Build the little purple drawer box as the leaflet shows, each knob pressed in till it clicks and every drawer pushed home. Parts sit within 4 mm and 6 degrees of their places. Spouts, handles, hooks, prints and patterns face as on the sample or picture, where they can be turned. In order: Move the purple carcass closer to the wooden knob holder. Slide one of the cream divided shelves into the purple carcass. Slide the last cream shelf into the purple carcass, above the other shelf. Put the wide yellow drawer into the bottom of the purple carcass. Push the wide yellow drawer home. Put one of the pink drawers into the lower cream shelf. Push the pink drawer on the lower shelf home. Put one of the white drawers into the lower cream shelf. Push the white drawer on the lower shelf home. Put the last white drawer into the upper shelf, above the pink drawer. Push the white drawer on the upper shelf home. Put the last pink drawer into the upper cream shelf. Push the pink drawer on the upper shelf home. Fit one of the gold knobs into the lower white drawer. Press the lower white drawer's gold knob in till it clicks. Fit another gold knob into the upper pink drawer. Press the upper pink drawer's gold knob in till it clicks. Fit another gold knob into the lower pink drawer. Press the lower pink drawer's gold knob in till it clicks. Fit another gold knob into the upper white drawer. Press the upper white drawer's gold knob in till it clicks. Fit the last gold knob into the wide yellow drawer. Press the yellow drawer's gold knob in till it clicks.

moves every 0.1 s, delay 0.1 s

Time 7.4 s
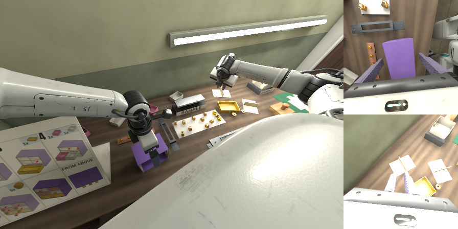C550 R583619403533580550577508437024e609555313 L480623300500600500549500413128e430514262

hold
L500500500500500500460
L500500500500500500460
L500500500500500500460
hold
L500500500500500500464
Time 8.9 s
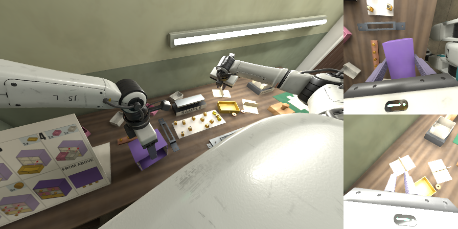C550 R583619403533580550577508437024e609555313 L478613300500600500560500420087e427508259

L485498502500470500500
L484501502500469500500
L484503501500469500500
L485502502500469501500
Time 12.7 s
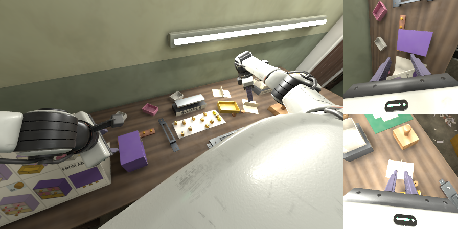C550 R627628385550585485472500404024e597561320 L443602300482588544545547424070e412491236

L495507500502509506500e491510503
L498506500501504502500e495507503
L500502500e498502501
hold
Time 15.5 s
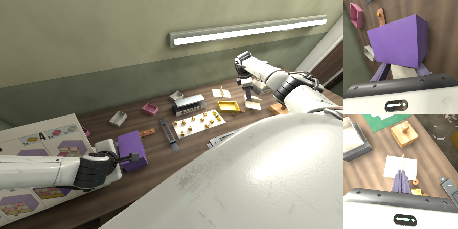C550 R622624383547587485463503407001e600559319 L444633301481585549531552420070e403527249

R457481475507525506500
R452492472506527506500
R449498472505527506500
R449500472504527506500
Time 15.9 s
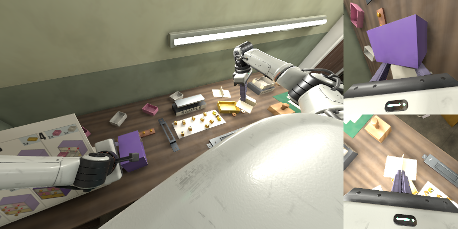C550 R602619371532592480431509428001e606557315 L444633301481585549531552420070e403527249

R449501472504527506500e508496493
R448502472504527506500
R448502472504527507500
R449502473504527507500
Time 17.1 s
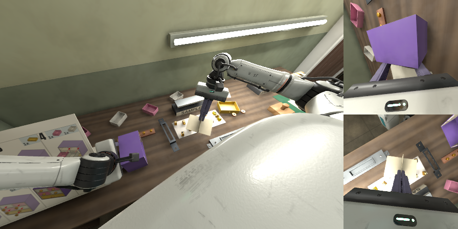C550 R534619335482595475409493542001e609561311 L444633301481585549531552420070e403527249

R449499474494526505500
R450500474493526505500
R450501474493527505500
R450504475493527505500e485529497
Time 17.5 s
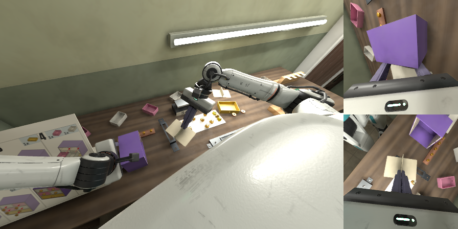C550 R511619323465591477434493575001e604570311 L444633301481585549531552420070e403527249

R453510476492525506500e482534493
R457517479491523505500e483533490
R468522485494516504500
R478523490497508502500
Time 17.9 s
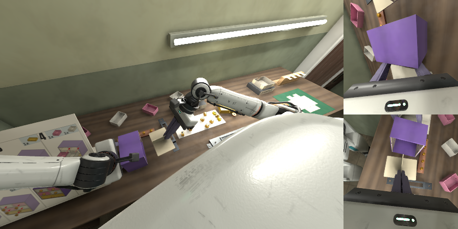C550 R493626314452586481462499592001e596584308 L444633301481585549531552420070e403527249

R486515494
R492505497
R497500499500500500500
hold
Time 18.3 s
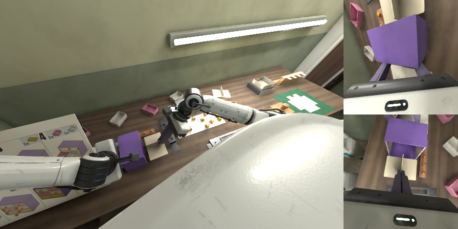C550 R488630313451585481464500593001e593587307 L444633301481585549531552420070e403527249

hold
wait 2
R498500499
R495500499500501500500
R491500498 L500501500
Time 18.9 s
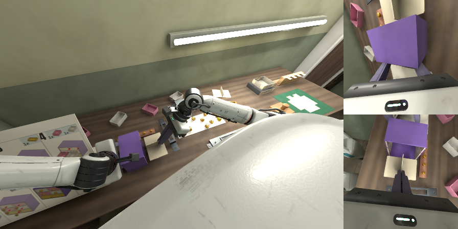C550 R488630312451585481464500593001e592588307 L444633301481585549531552420070e403527249

R490500497
R490500497 L500501500
R490500496 L500502500
R492500497
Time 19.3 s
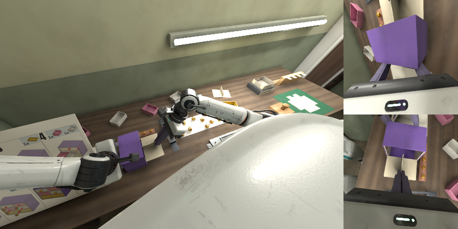C550 R484630311451585482465500594001e587590308 L444633301481585549531552420070e403528250

R494500498
hold
hold
R499500499
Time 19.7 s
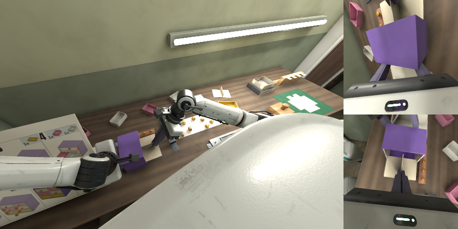C550 R482630311451585482465500594001e586591308 L444633301481585549531552421070e402528249

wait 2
R495500497
R490500495 L501501500
R484500493
R479500491 L502501500
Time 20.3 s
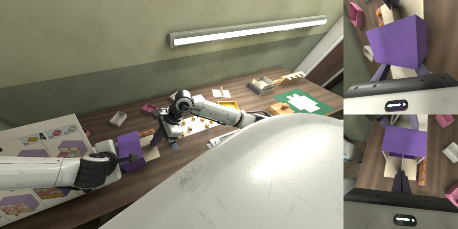C550 R478630309451585482465500594001e582593308 L444634301481585549531552421070e402528249

R476500490
R476500490
R479500491
R483500493 L503501501
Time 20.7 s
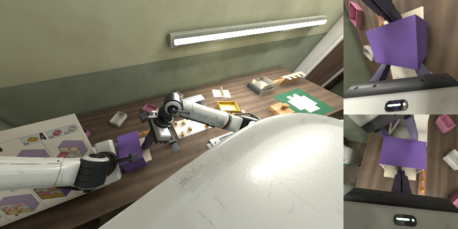C550 R469630306452586482465500594001e572596309 L444634301481585549531552421070e402528249

R488500495
R492500496500500501523 L502501500
L502501500
hold
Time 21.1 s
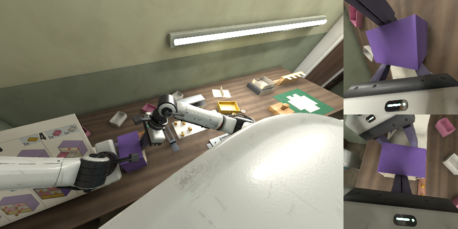C550 R466630304451586482465500594001e569597309 L444634301481585549531552421070e402528249

hold
hold
hold
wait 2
R504500501
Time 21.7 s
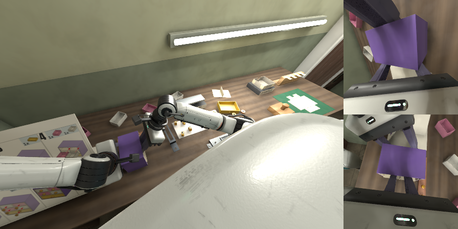C550 R465630304451585482465500594024e569597309 L444634301481585549530552420070e403528250

R508500503
R514500506
R519500508
R519500510
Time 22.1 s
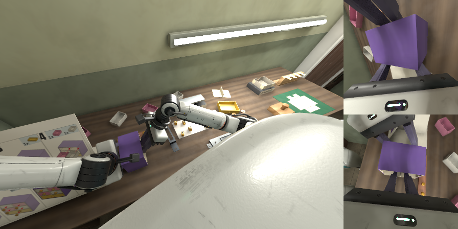C550 R470630306451585482465500594024e575595309 L444634301481585549531552420070e403528250

R516501511
R507502512
R498503511500499500500
R490502505
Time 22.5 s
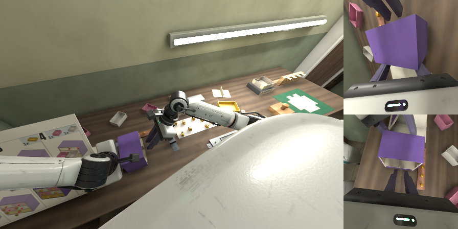C550 R475631311451585482465500594024e579594309 L444634301481585549531552420070e403528250

R485501498
R487500495
R490500496
R492500497
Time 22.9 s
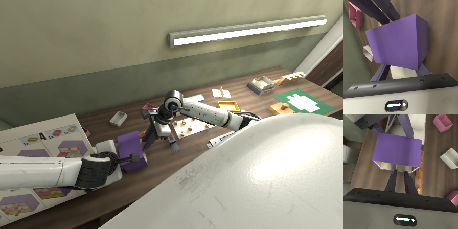C550 R470631310451585482464500593024e573595310 L444634301481585549531552420070e403528250

R495500497
R499500499
R503500500
R506499501
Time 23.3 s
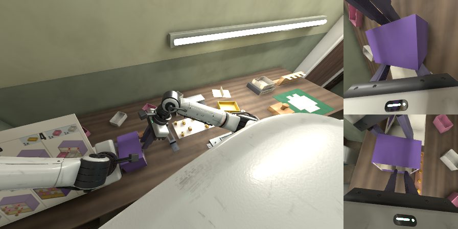C550 R469631310451585482464500593024e573595310 L444634301481585549531552421070e403528249

R507499502
R505500502
hold
hold
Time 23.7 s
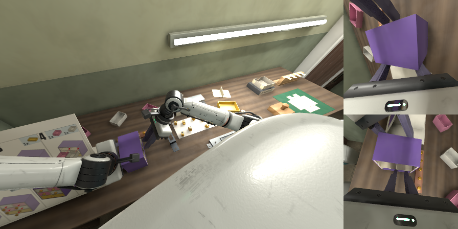C550 R471631311451585482464499593024e575595309 L444634301481585549531552420070e403528250

hold
R506497502 L499496499
R514494502 L497489499
R525493491 L495479499
R532494480 L495469498e497472488
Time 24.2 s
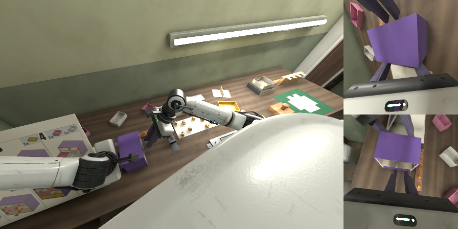C550 R476629311451585482464499593024e582593309 L443631300481585549531552420070e401524247

R529497477 L497458498
R520499482 L498451500
R509500490 L498450500
L498453500e501465477
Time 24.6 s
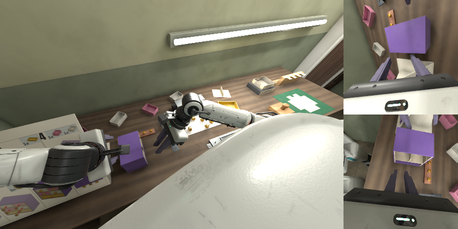C550 R487628302451585482464499593024e592590305 L442611300481585549531552421070e400508238

L499464500e503473482
L500476500
L500488500
R500500500
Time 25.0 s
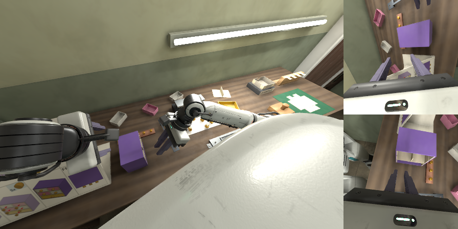C550 R487628302451585482464499593024e592590305 L442597300481585549531552420070e401500232

hold
hold
B496500495
B484500481
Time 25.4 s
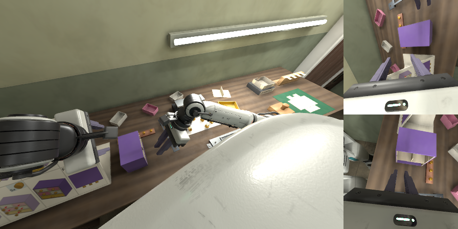C550 R487628302451585481464500593024e592590305 L442597300481585548531552420070e401500232

L501499500 B471501464
R503499499500500500500 L503498499 B463502455
B464501457
B474500469
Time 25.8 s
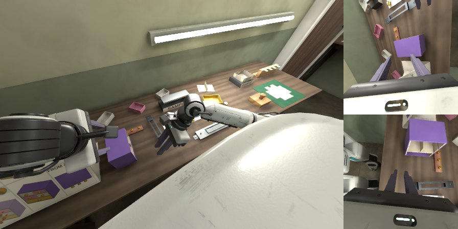C550 R487628302451585481464500593024e592590306 L442596300481585549531552420070e400500233

hold
R497501501 L498501501
R497501501
hold
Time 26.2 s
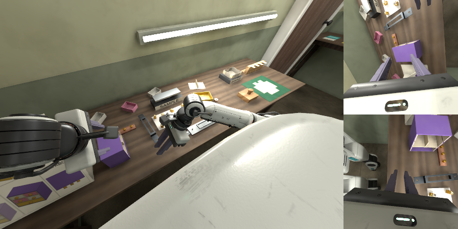C550 R487628302451585481464500593024e592590305 L442597300481585548531552420070e401500232

L501499499
hold
hold
hold
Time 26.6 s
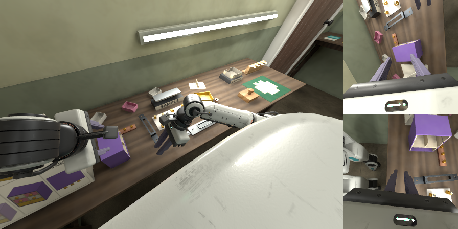C550 R487628302451585481464500593024e592590305 L442596300481585549531552420070e401500232

R501500501501499500500 L499500500
R503500506504495500500 L493502501500499500500
R506500512508490501500 L484503501500497500500
R511500521513482500500 L473505502500495500500
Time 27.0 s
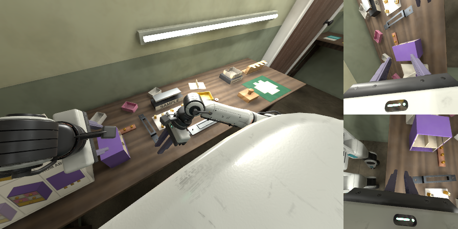C550 R488628305452586483457494590024e593588306 L438597300480585548532552421070e399501231

R516500529517475499500 L465508503500493500500
R517500532518472499500 L462509503500493500500
R518500532518471498500 L464509503500493500500
R518500532518470497500 L476511501500495500500e486518492
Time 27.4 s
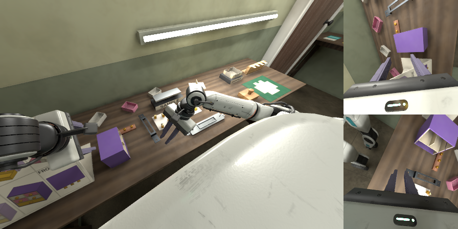C550 R496628318460591489424474560024e595580311 L422601302475585546540552425070e393505225

R518500532518470496500 L488512501
R518500533518470496500 L495507501
R518499534518470496500 L499502500
R517499533518470496500
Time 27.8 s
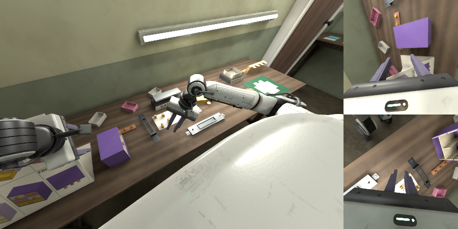C550 R504628333469595498405470512024e596574315 L419604302474585545542552426070e390510225

R517499533518471496500
R517499533518471496500
R517499534518470496500
R517499534518469496500
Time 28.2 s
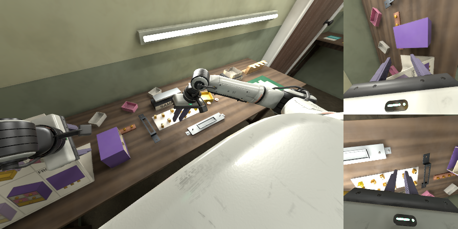C550 R512627348473596511410479461024e600568315 L419604302474585545542552426070e390510225

R516498534517470495500
R516498534516470494500
R516499534515469493500
R517499533514469491500
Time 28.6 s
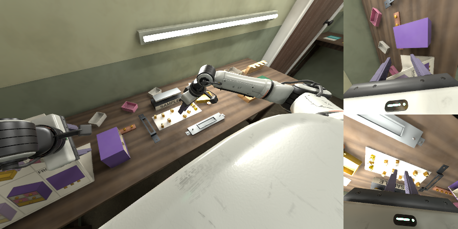C550 R519627363474594522438501422024e604563315 L419604302474585545542552426070e390510225

R517498532514470489500
R518499532513470487500
R518499533512470486500
R518499533512471484500
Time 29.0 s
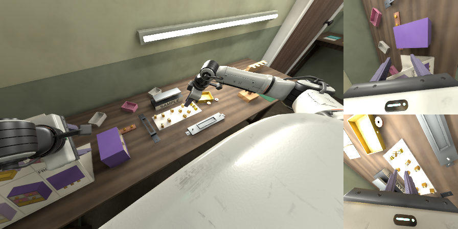C550 R527626378480593529482526405024e603562316 L419604302474585545542552426070e390510225

R518498533512472483500
R517498533511472483500
R517498533511472482500
R518498533511472482500
